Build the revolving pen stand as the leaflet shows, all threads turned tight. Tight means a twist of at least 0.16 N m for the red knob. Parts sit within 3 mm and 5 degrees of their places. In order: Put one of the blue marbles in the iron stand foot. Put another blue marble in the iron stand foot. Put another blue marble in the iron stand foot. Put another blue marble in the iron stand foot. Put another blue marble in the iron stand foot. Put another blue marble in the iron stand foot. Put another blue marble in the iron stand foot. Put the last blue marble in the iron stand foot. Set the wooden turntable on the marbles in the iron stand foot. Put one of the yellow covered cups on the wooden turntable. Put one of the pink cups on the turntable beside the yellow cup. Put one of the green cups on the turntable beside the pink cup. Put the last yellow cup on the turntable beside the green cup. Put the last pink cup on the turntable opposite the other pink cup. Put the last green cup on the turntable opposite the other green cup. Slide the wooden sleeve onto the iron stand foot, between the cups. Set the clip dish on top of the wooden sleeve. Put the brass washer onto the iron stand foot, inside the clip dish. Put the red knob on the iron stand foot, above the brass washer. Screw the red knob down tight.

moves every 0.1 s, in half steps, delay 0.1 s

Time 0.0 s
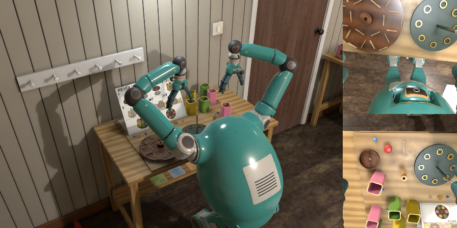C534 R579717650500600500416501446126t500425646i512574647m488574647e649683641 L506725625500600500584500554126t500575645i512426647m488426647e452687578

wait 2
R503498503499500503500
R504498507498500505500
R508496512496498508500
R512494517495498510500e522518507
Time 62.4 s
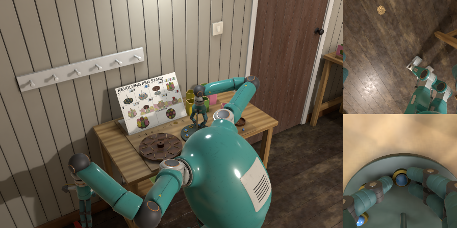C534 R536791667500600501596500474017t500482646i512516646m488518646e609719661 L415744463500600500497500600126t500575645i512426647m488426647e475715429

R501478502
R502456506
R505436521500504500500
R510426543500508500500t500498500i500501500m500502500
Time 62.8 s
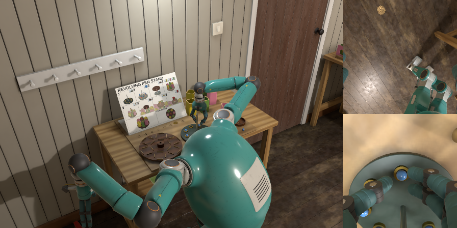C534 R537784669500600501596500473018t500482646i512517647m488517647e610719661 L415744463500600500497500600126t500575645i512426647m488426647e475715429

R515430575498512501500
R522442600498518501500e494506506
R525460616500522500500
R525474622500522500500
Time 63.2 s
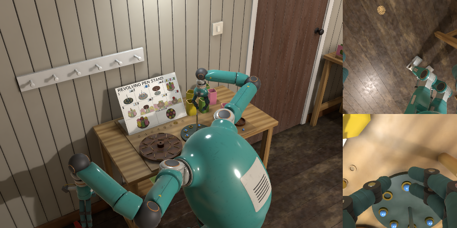C534 R540770687499600500593500462021t500480646i512518647m488519647e611719660 L415744463500600500497500600126t500575645i512426647m488426647e475715429

R523486617502522499500
R522490609502520499500
R522490607502518499500
R522490607502518499500
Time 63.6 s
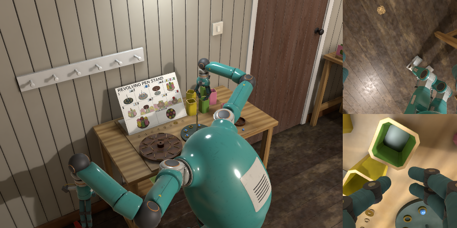C534 R546767711499600499585500448021t500480646i512518647m488519647e604719664 L415744463500600500497500600126t500575645i512426647m488426647e475715429

R520492603502514499500
R518490595502510499500
R513486568502506499500
R507490538
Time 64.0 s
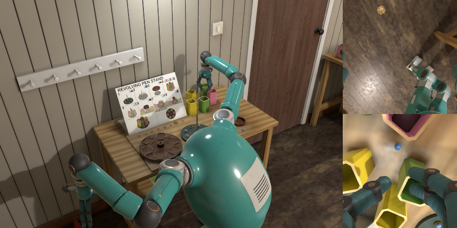C534 R551764732499600499580500440021t500480646i512518647m488519647e592718671 L415744463500600500497500600126t500575645i512426647m488426647e475715429

R502510518
R500532506
R500526500
R500510500
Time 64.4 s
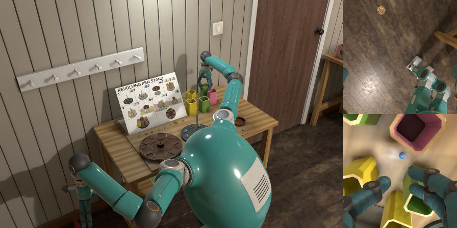C534 R551767736500600499580500440021t500480646i512518647m488519647e588719672 L415744463500600500497500600126t500575645i512426647m488426647e475715429

hold
hold
R501518497
R503538497
R503548497
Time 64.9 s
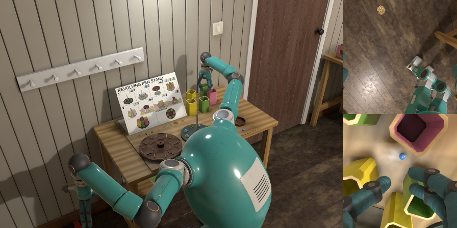C534 R551769736500600500580500440021t500480646i512518647m488519647e589719672 L415744463500600500497500600126t500575645i512426647m488426647e475715429

R501548497
R499546498
R500546500
R500546500
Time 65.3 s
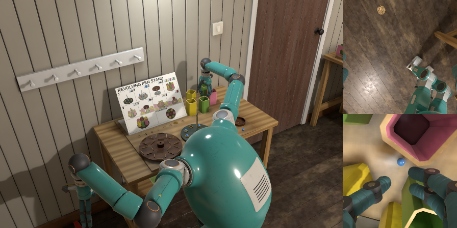C534 R552779735500600500580500440021t500480646i512518647m488519647e591721672 L415744463500600500497500600126t500575645i512426647m488426647e475715429

R500546500
R498546501
R498546501
R500536500
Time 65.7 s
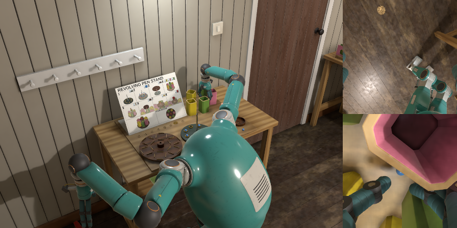C534 R552790735500600500580500440021t500480646i512518647m488519647e591722672 L415744463500600500497500600126t500575645i512426647m488426647e475715429

R500524500t500505500i500495500m500495500
R500516500t500506500i500494500
R500512500t500506500i500494500m500495500
Rt500506500i500494500m500494500
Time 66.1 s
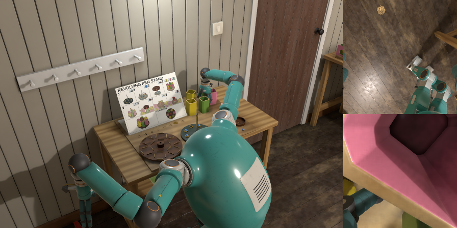C534 R552796735500600500580500440015t500484646i512515647m488516647e590723673 L415744463500600500497500600126t500575645i512426647m488426647e475715429

Rt500506500i500494500m500495500
Rt500501500i500499500m500494500
Rt500500499i500499499m500494500
R498508501501500502500m500494500
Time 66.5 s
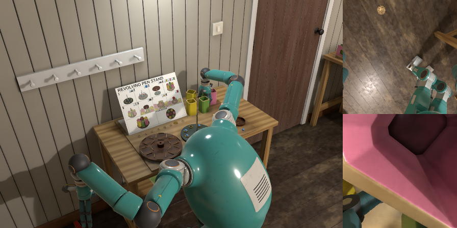C534 R552795735500600500580500440007t500488647i512514648m488510647e590723673 L415744463500600500497500600126t500575645i512426647m488426647e475715429

Rt500505498i500496499m500499499
Rt500507498i500495499m500499499
hold
R499502503m500498499
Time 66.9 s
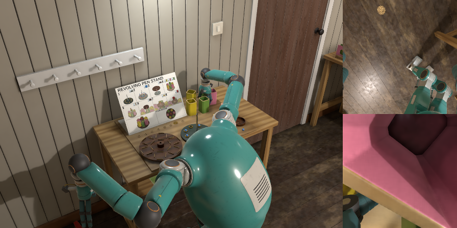C534 R552796735500600500580501440005t500488646i512514647m488508647e591723672 L415744463500600500497500600126t500575645i512426647m488426647e475715429

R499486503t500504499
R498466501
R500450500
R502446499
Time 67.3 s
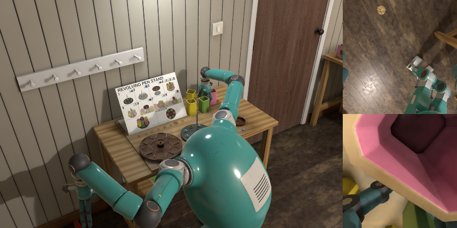C534 R552792735499600500580501440005t500489646i512515647m488508647e591723672 L415744464500600500497500600126t500575645i512426647m488426647e475715429

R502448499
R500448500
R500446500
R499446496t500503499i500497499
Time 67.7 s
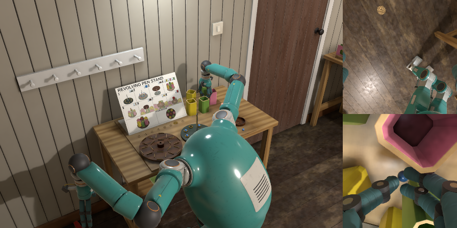C534 R552781735499600500580501440001t500492645i512511646m488507646e592721672 L415744463500600500497500600126t500575645i512426647m488426647e475715429

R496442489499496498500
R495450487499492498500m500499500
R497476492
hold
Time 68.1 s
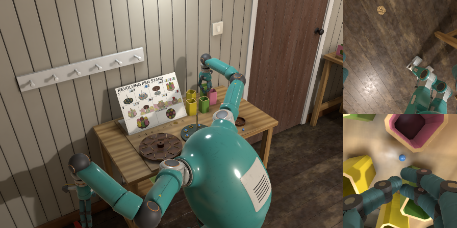C534 R551769733500600500581500442000t500494644i512509646m488506646e592719671 L415744463500600500497500600126t500575645i512426647m488426647e475715429

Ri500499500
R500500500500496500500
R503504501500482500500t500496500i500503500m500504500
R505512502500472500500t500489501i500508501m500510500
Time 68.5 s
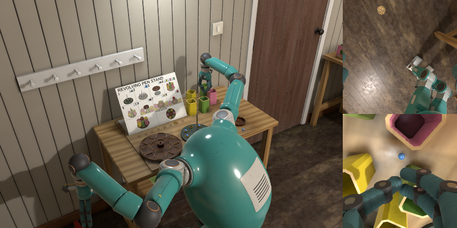C534 R551768733500600500582500443000t500494644i512508646m488506646e592719671 L415744463500600500497500600126t500575645i512426647m488426647e475715429

R503526503500482500500t500487501i500510501m500512500
R501540502t500490501i500508501m500510501
R498554501
R500560500
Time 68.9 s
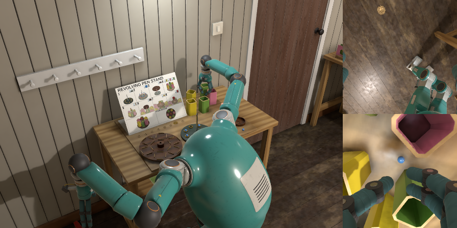C534 R552774734500600500589500455017t500482645i512517647m488517646e592720671 L415744463500600500497500600126t500575645i512426647m488426647e475715429

R500554500t500499500m500501500
R500544500
R497536499
R500526500
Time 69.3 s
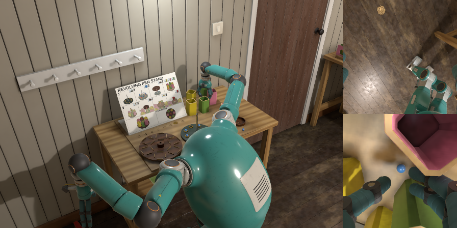C534 R552785733500600500589500454021t500480646i512519647m488519647e592722671 L415744463500600500497500600126t500575645i512426647m488426647e475715429

R500514500
hold
hold
R500516500
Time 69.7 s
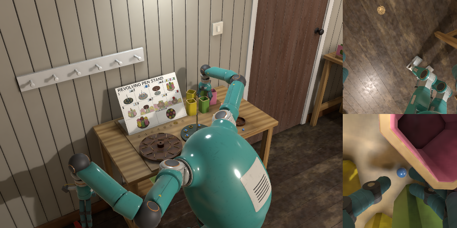C534 R552789733500600500589500455021t500480646i512519647m488519647e592722672 L415744463500600500497500600126t500575645i512426647m488426647e475715429

R500532500
R500532500
R500520500t500504500i500495500m500496500
R500512500t500505500m500495500
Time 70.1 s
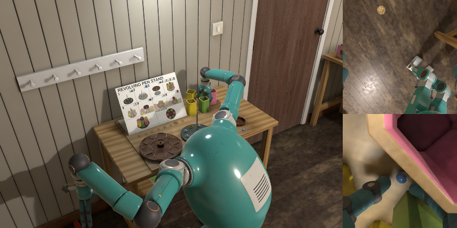C534 R552794733500600500589500455021t500480646i512519647m488519647e592723672 L415744463500600500497500600126t500575645i512426647m488426647e475715429

R500510500t500505500i500495500m500495500
Rt500505500i500494500m500495500
Rt500505500i500495500m500495500
Rt500505500i500495500m500495500
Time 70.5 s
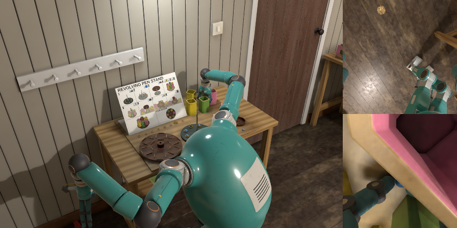C534 R552796733500600500589500454011t500486646i512514647m488514647e592723672 L415744463500600500497500600126t500575645i512426647m488426647e475715429

Rt500500499i500494500m500499500
Rt500499499i500493499
Rt500503499i500497499m500497499
Rt500506498i500497498m500495498
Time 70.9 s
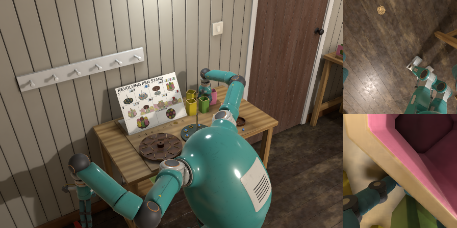C534 R552795733501600500589500454008t500486645i512512648m488512647e592723672 L415744463500600500497500600126t500575645i512426647m488426647e475715429

hold
Rt500505499i500496499
R498500501t500504499i500495499
R498498501
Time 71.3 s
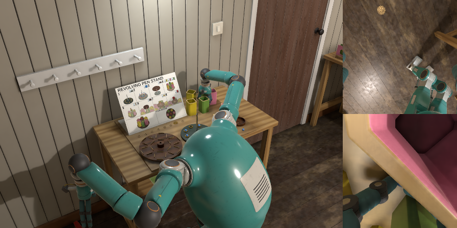C534 R552796733501600500589500454007t500488645i512513647m488512647e592723672 L415744463500600500497500600126t500575645i512426647m488426647e475715429

hold
hold
hold
hold
R500494500
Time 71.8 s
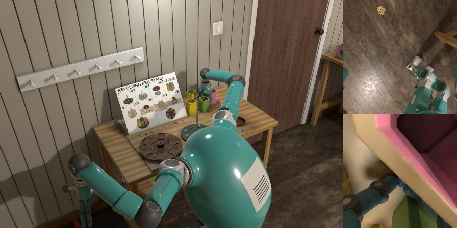C534 R552795733500600500589500455006t500488646i512512647m488512647e592723672 L415744463500600500497500600126t500575645i512426647m488426647e475715429

R498486501
R498472501
R501462502
R503456501
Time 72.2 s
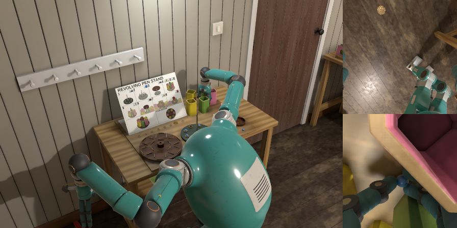C534 R551792733500600500589500455006t500488646i512512647m488512647e592723672 L415744463500600500497500600126t500575645i512426647m488426647e475715429

R502454499
R500454500
R500454500
R499452498
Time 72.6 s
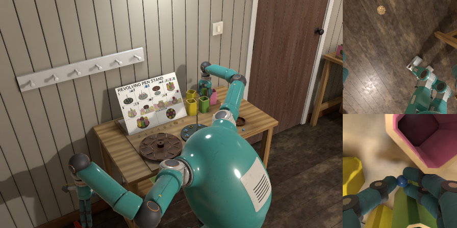C534 R552782734500600500589500454006t500488646i512512647m488511647e593721671 L415744463500600500497500600126t500575645i512426647m488426647e475715429

R499452496
R497450492500496500500
R494448483500490500500
R487450462500482500500
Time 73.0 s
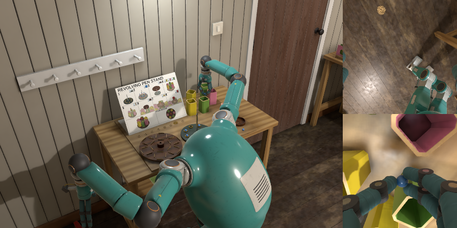C534 R551772733500600500589500455006t500488646i512512647m488511647e593720671 L415744463500600500497500600126t500575645i512426647m488426647e475715429

R478458442500476500500
R471478428500470500500
R466498421500466500500
R467514422500464500500
